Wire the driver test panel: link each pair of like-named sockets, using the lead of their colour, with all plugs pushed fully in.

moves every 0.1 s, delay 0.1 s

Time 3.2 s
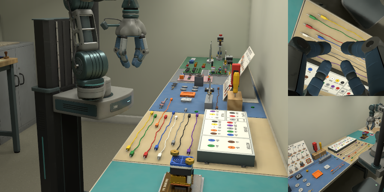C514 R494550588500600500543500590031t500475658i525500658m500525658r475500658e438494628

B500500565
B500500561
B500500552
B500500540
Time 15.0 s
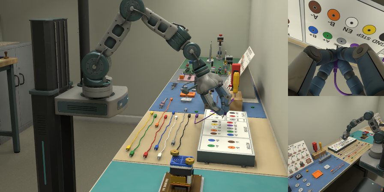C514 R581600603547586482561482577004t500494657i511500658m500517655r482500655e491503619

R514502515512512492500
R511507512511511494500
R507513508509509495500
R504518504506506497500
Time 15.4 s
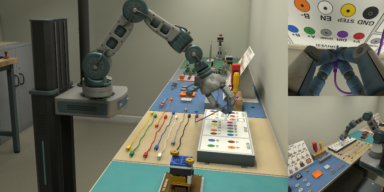C514 R586603609553584488570464561004t500494657i511500658m500517655r482500655e494505619

R501519501t500517490i474500483m500480489r520500489
R500513500t500513492i478500486m500485492r515500492
hold
R499500500
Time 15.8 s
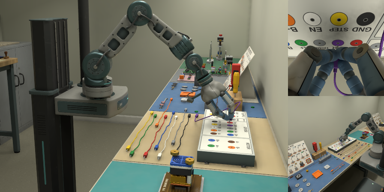C514 R587609609554583489572461557004t500494657i511500658m500517655r482500655e497507619

hold
R500500500t500516490i475500483m500482489r518500489
R501503500t500518489i472500481m500478487r522500488
R503507500t500519488i471500480m500478486r522500487
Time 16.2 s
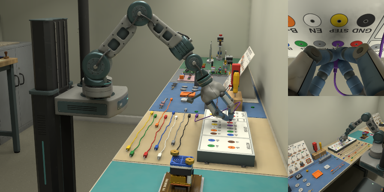C514 R587609609554583489572461557004t500494657i511500658m500517655r482500655e498507619

R504507500
R505504499r522500487
R504503499t500520487i469500478m500476485r524500485
Rt500522485i466500474m500473482r528500482
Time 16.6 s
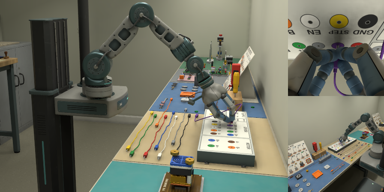C514 R589611609554583489572461557003t500494657i511500658m500517655r482500655e500509619

R499501501500500501500t500518488i471500480m500478487r522500487
R496501502500500503500t500521486i468500476m500475484r526500484
R494501503501500504500t500518488i471500480m500478487r522500487
R492501503501500506500t500520487i469500478m500476485r524500485
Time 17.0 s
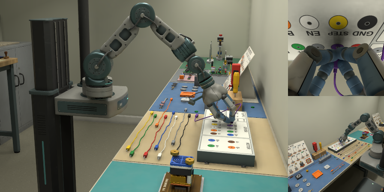C514 R588611610552585489573463557003t500495656i511500658m500517655r482500655e500508619

R494502502502500511500t500521485i466500474m500473482r527500482
R499502501503500517500t500524483i463500471m500470479r531500479e515506498
R502503500504500520500t500525482i461500469m500468477r532500478
R502504500504500520500
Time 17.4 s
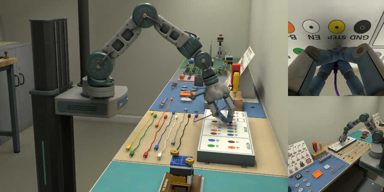C514 R586612610533594493579476556002t500496656i511500658m500516655r482500655e505510619

R502503499504500520500
R502503499504500519500t500523483i462500469m500469478r531500478
R502501499503500515500t500514489i472500479m500477485r524500485
R500500500502501510500t500495498i494500493m500493497r508500497
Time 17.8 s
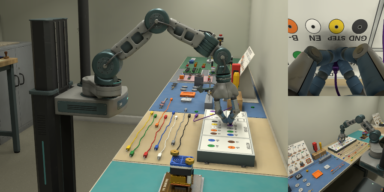C514 R587612610509600498583494555002t500496656i511500658m500516655r482500655e517515618

R500499500501501506500t500482501i511500499m500506502r495500502
R500497500t500482502i513500500m500508503r494500503
R501493499500500502500m500508503r494500503
R504488499m500506502r495500502
